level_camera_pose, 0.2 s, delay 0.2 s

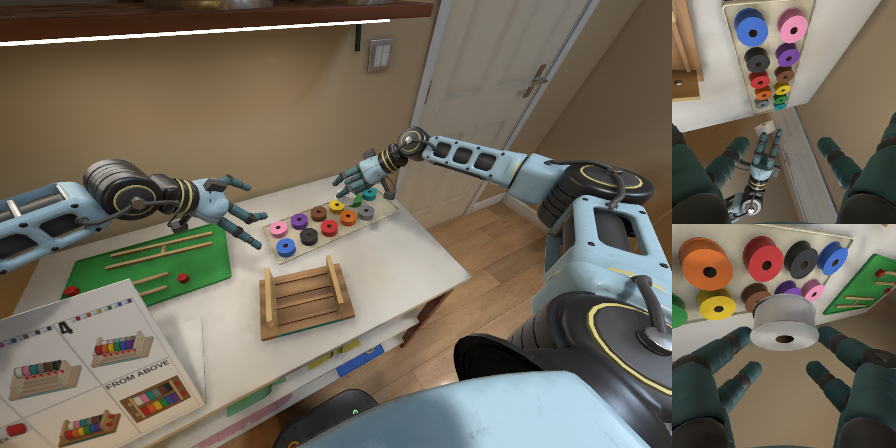R 27 409 518, -72 68 15, -58 -46 -68, 54, tips 18 -34 131, 19 36 131, -19 29 131, -19 -30 131. L -199 348 374, 42 69 59, -55 -33 77, 112, tips 19 92 116, 19 -95 113, -19 -42 131, -19 41 132. Base. Camera 1362, 0 74 68, 100 0 0
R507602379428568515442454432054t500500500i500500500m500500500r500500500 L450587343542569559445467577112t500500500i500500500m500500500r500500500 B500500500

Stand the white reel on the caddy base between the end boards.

R487590365418557508447431450039t500503499i500495499m500502500r500499500 L471590347544570555429490570112
